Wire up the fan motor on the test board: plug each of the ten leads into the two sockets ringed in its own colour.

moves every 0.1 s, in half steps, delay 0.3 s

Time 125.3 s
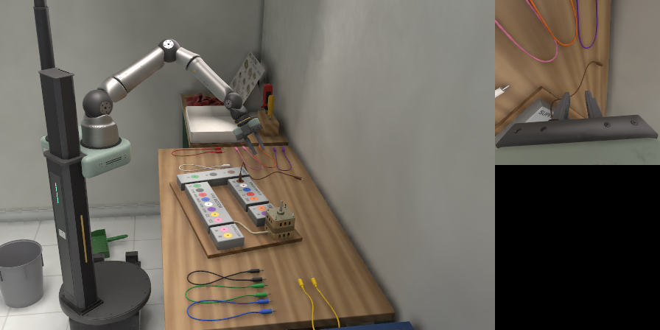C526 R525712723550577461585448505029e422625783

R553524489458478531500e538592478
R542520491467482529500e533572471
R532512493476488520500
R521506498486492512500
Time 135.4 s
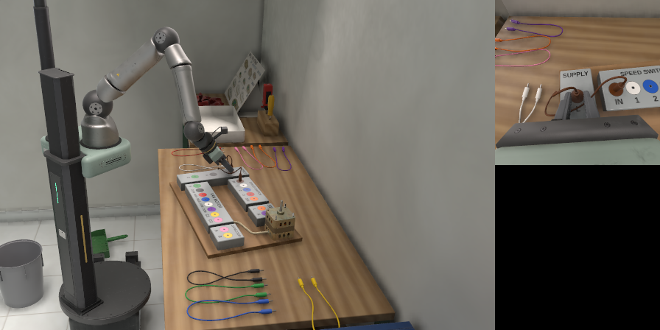C526 R494721700560576523536500407023e427603729

R477422494502504502500
R478418496508508503500
R483428507515516509500
R489448516522526514500
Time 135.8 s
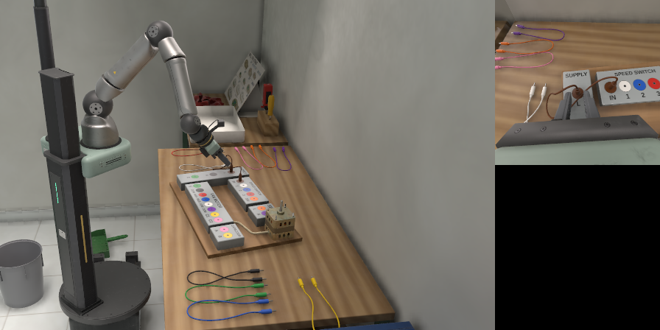C526 R490711698560576523536500407023e420596729

R493472529530538524500
R492490535537546531503
R489502539540552537500
R489506541539556543500e508508534
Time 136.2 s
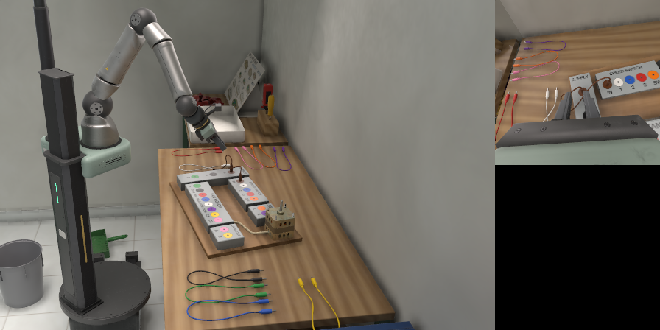C526 R486696700559577524523512404023e406586729

R489510539537560545500e515512539
R489510539535560545500e518516538
R488514534531562542500
R490518533529562542500
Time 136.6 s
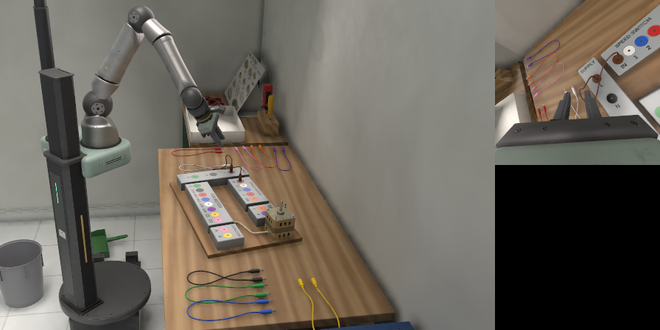C526 R484695706548584527486537408026e404586734

R493524529526562535500
R496528526524564527500
R497530526525564521500
R500530524524562514500
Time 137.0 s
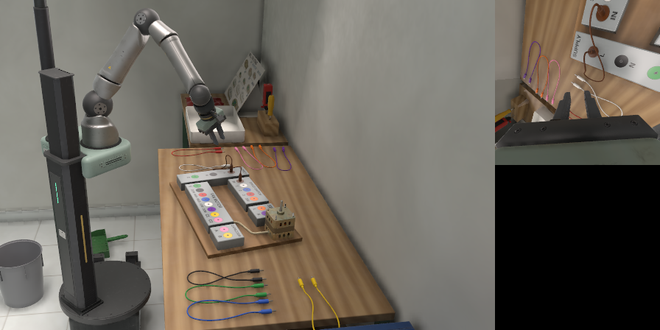C526 R481698716530590531430543443026e408589742

R500530522525560506500
R500530522526560501503e505504505
R502530521527558497500e508504503
R504528523530556493500e510506502
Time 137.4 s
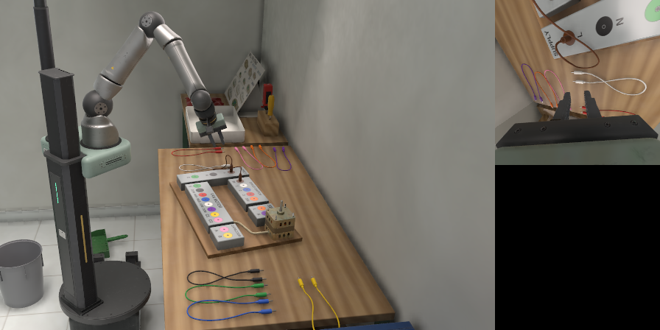C526 R481705721530589533407535491026e412592746

R502528523534554492500
R502528523536552490500
R504526521540550493500
R502526521541546499500
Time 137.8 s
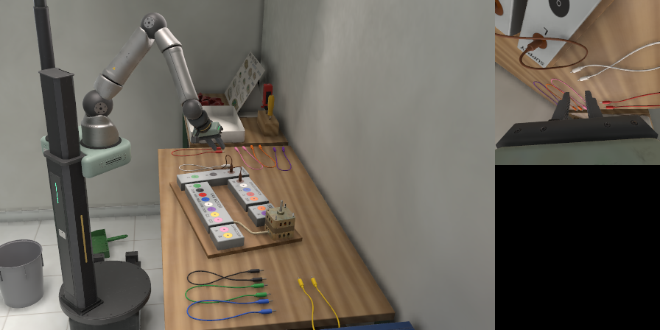C526 R481710726545582535412533534029e413593747

R501522518536538502500
R499520516532530504500
R500514510524522504500
R499510506513512504500
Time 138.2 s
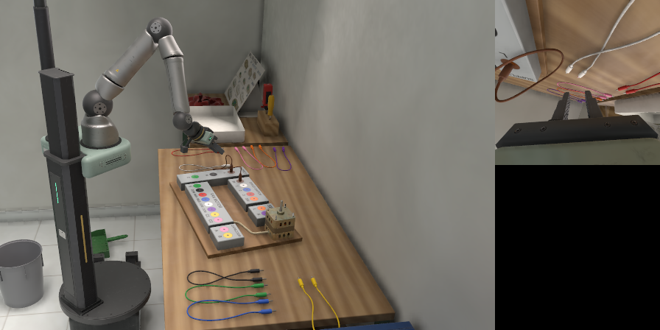C526 R482717731564568535438518577029e419598747

R499502504506506503500
hold
R500500500
hold
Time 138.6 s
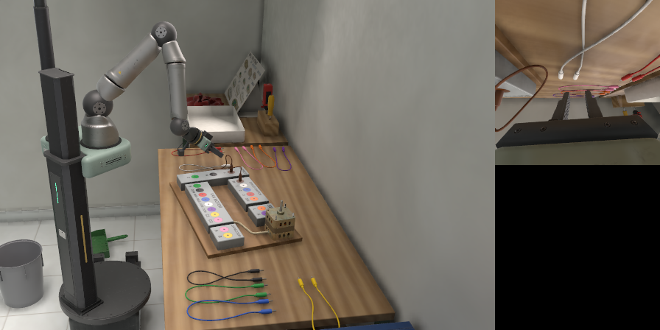C526 R482721734568564536452502588029e423601746

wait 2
R506508503
R511520506
R521536508
R527546509
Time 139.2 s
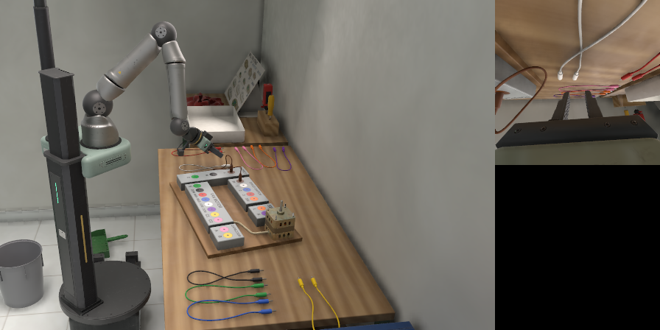C526 R481721734568564535454500589029e423601746

R525548510
R519542509
R513528506
R508516503
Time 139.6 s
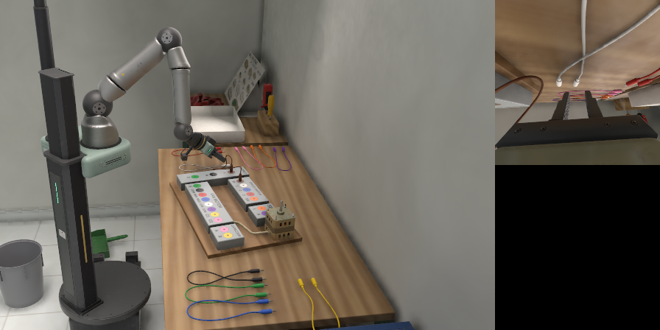C526 R486728736568564536453500588029e429608748

R502506502
R500502500
hold
hold
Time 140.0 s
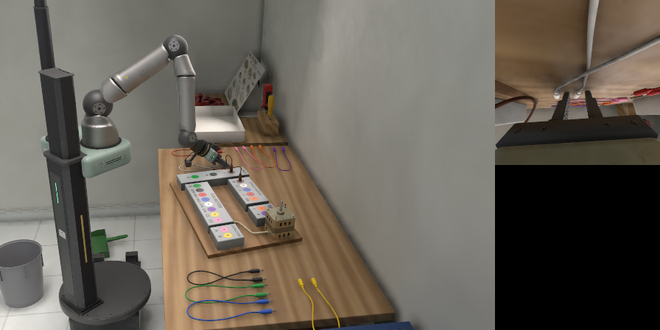C526 R489735737568564536453500588029e433614750

R500502500500500500471
hold
hold
hold
hold
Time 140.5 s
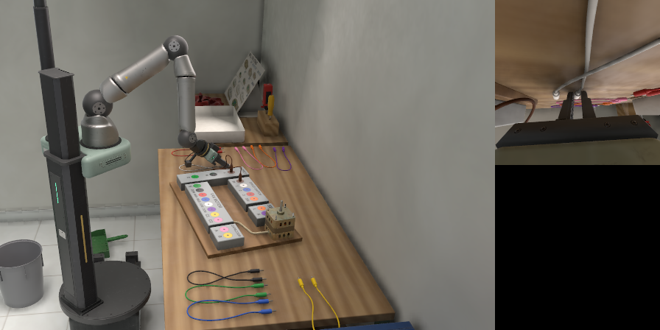C526 R489735737568564536453500588011e434615750

hold
R500488500
R500470498
R502444498
R505420497498496500500
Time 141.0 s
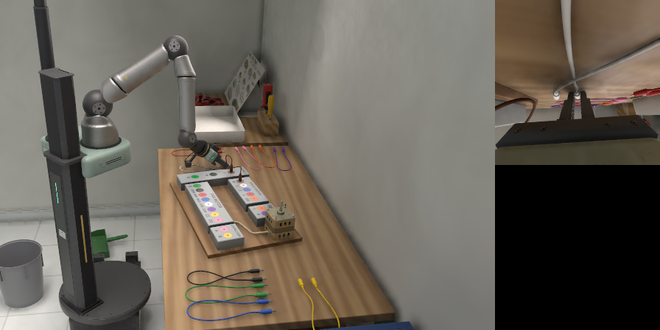C526 R489735737568564536453500588011e434615749

R507394495492492497500
R510376492485486493500
R512368492475478490500
R514366490468472486500
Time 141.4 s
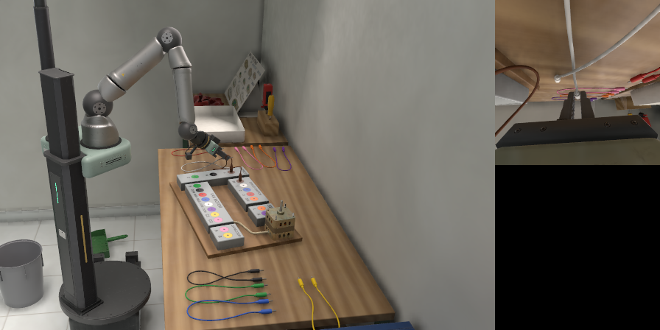C526 R489723737568564536452501588011e425604747

R514366488464468486500
R516366489460464483500
R518366491458462483500
R519368493460462483500
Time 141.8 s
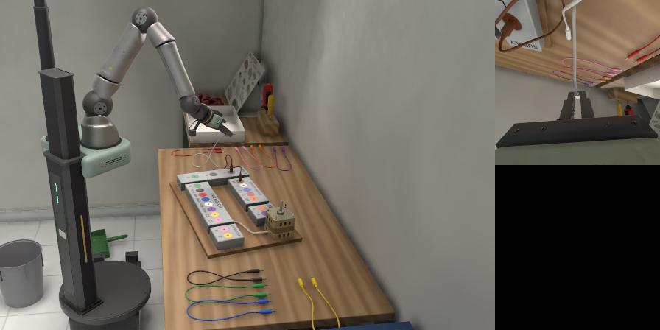C526 R492694735567565535440520578011e402585741

R527368499460462485500
R533372506460462485500
R540380513460462485500
R546394516460462485500
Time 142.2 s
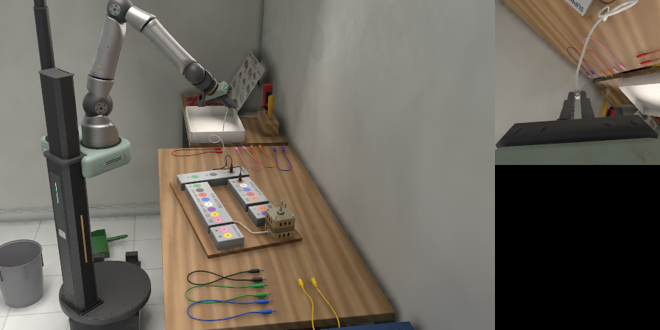C526 R496664733566567533427549548011e383577733

R552420515460460483500
R555446512460460483500e544516528
R557474502460460485500e556520530
R558494496462460485500
